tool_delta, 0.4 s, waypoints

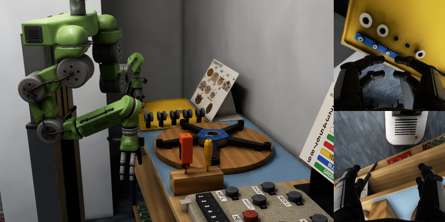R -144 723 1452, 0 100 0, 15 0 99, 126, tips 18 -74 147, 18 74 147, -18 74 147, -18 -74 147. L -199 734 2358, -5 100 -7, 67 -1 -74, 18, tips 19 17 130, 18 -17 131, -18 -17 131, -18 17 131. Base. Camera 782, 0 32 95, 100 1 0

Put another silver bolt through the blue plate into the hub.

R500500500500500500500 L498495513501500498501i500500500m500500500r500499500 B500500500
